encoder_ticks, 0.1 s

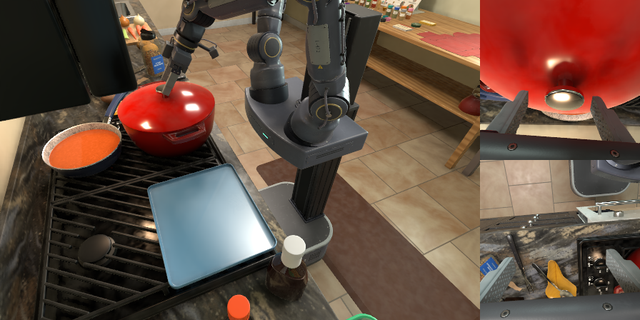R joints -4 -19 -6 98 -22 99 -6, 266 -345 302, 0 0 -100, 0 100 0, 110. L joints -31 27 15 100 -51 50 60, 481 -28 193, 52 -10 -85, 18 98 0, 75. Torso joints 588. Base. Camera 575 742 575, -29 -67 -68, -92 40 0
2007,1837,1981,3162,1796,3174,1982,110,1695,2351,2214,3182,1466,2622,2729,75,588,0,0,2048

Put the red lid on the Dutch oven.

2007,1837,1981,3161,1796,3174,1981,110,1685,2308,2234,3170,1503,2676,2701,75,588,0,0,2048
